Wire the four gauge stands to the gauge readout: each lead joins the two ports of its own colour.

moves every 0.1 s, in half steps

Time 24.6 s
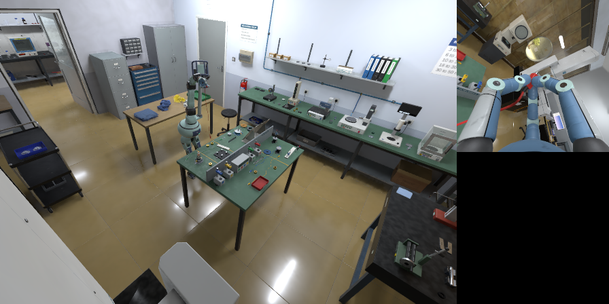C538 R462677742546503412424450458006t500487645i505503643m488507645e404722865

hold
hold
hold
hold
hold
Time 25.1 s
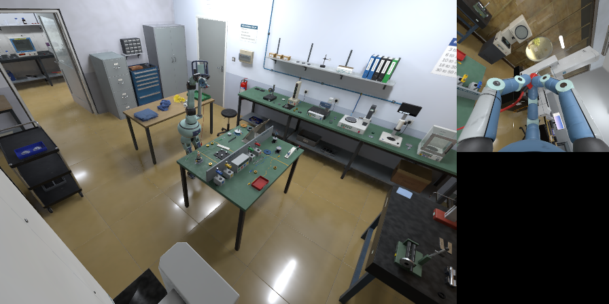C538 R462677742546503412424450458006t500487645i505503643m488507645e404722865

hold
hold
hold
hold
hold
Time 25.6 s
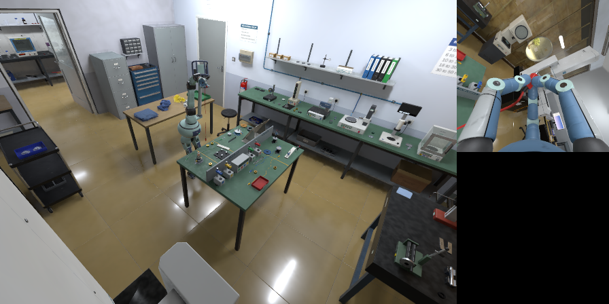C538 R462677742546503412424450458006t500487645i505503643m488507645e404722865

hold
hold
hold
B500498500
B500496500
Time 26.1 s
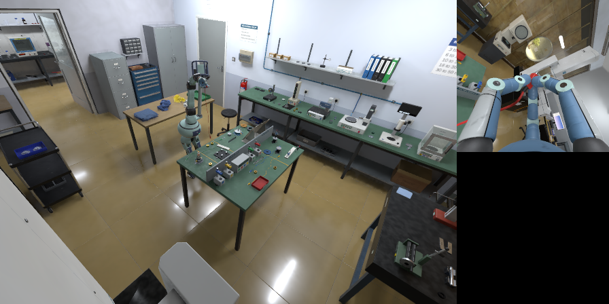C538 R462677742546503412424450458006t500487645i505503643m488507645e404722865

B500495500
B500494500
Rt499513493i500500501 B500493500
B500491500
B499490500
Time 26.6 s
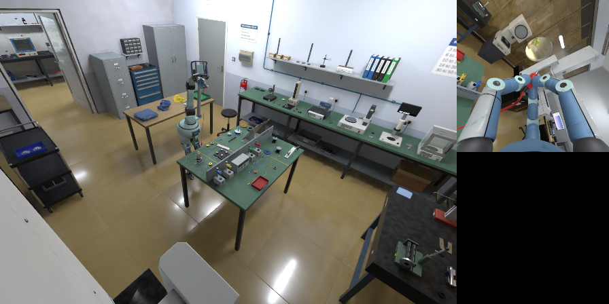C538 R460677740546503412424450458006t500487645i506503643m488507645e402722862

Rt499511494i501500500m511487491 B499488500
Rt499509496i502501501m508490494 B499487500
Ri502501500m509489493 B499486500
Rt499510495 B499484500
Rt500508496i496498497m507493495 B499483500
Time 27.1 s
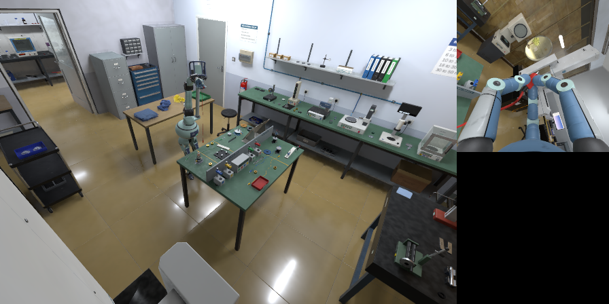C538 R455677734546503412424450458008t500487645i507504644m488507645e397722857

Rt500506497i498499498m505494497 B499482500
B499480499
Ri502501501m506492496 B499479499
Ri500500501m506494496 B499478500
B499477500
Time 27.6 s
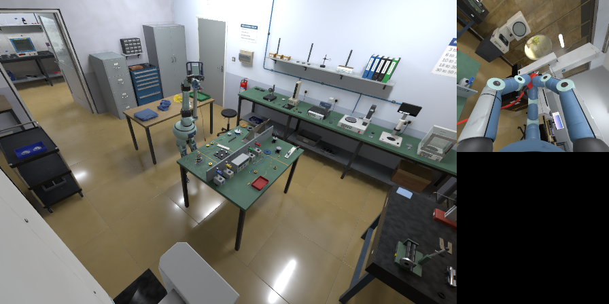C538 R447677726546503411424450458008t500487645i506503643m487508645e389722849

Ri499500500 B499475500
Ri501501500m506492496 B499474500
Rt500507496i499500499m508491495 B499473500
Rt500509496i497499498m510490494 B498473500
Rt500505498i499500500m506494497 B498471500
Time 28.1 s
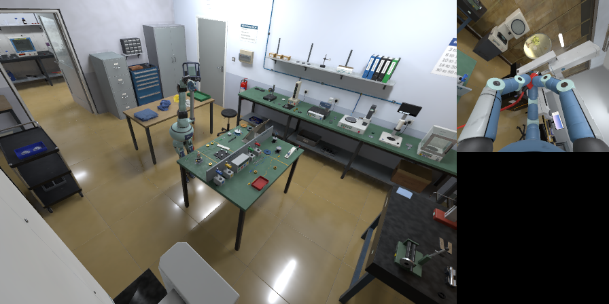C538 R438678716546504411424450458007t500487645i506503643m488508645e379722839

Rt500506497i501501501m506492496 B498470500
Rt500508496i501500500m508491495 B499469499
Rt500507497i499499499m507493496 B499468499
Rt500506497i499499499m506494496 B498468500
B498467500
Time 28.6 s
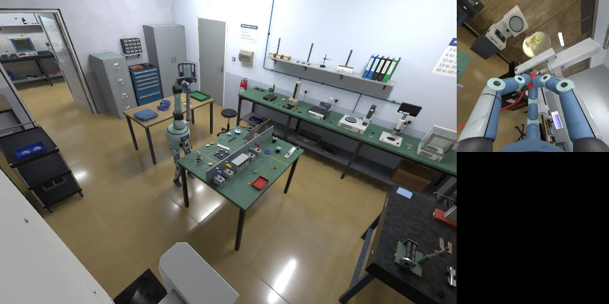C538 R426678703546504411424450458007t500487645i506503643m488508645e368722826

B498466500
B498465500
Ri503502502m505493497 B498464500
B498464499
Ri499500500 B498463499
